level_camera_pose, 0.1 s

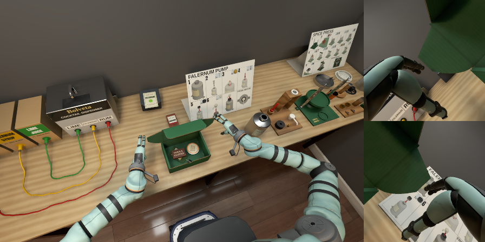R 227 778 441, -37 76 53, -44 -65 62, 81, tips 13 -11 103, 18 89 104, 3 90 105. L -146 778 311, -4 77 64, 5 64 -76, 81, tips 13 11 103, 18 -89 104, 3 -90 106. Base. Camera 1797, 4 86 51, 100 -5 0
R557695360463576553456435562081t500500500i500500500m500500500 L463695328496577564505564424081t500500500i500500500m500500500 B500500500

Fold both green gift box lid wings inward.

R556695355458576549450435558081t500500501i500499500 L467694325502577564498564423081t500500501i500499499
